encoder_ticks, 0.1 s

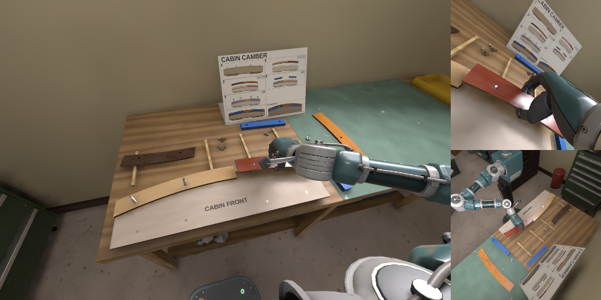R joints 55 85 -75 139 27 -64 78, 436 -268 90, 16 -3 -99, 98 -14 17, 41, tips 16 18 124, 24 73 126, 6 75 126, -10 43 56, -22 41 51. Torso joints 711. Base. Head -13 50. Camera 127 -23 568, 63 -14 -76, -23 -97 0
2679,3018,1199,3627,2357,1321,2939,41,16,18,124,24,73,126,6,75,126,-10,43,56,-22,41,51,711,0,0,2048,1900,2614

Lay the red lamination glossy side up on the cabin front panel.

2659,3010,1186,3616,2324,1333,2955,26,17,41,119,23,62,123,6,61,121,-10,42,56,-21,41,52,711,0,0,2048,1899,2614
